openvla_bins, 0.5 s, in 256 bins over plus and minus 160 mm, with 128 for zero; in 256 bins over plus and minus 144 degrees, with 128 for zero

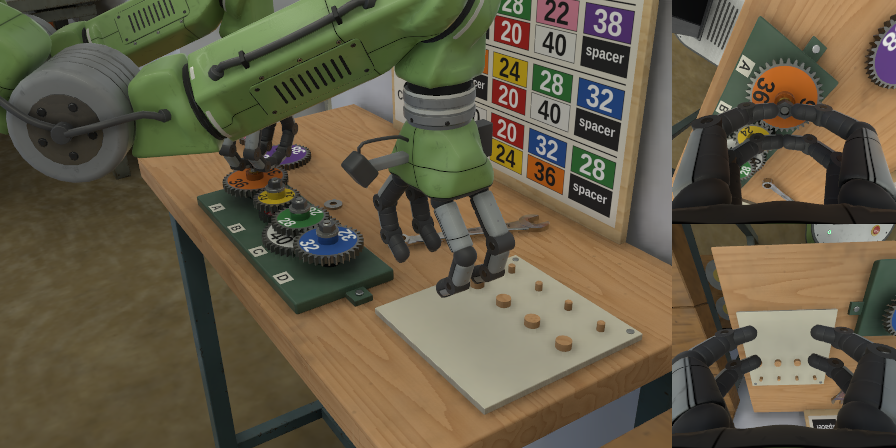R 97 42 678, 7 88 47, -47 -39 79, 55, tips 19 -35 136, 18 36 135, -18 35 135, -18 -35 135. L -102 -80 1022, 7 88 47, 46 -44 77, 11, tips 19 14 130, 18 -13 131, -18 -6 128, -18 6 128. Base. Camera 466, -7 -88 -47

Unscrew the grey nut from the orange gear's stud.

128 128 128 128 128 128 111 128 128 128 128 128 128 128 128 128 128 128 128 126 121 140 124 80 102 0 128 130 129 128 126 130 128 127 129 128 130 129 128 128 128
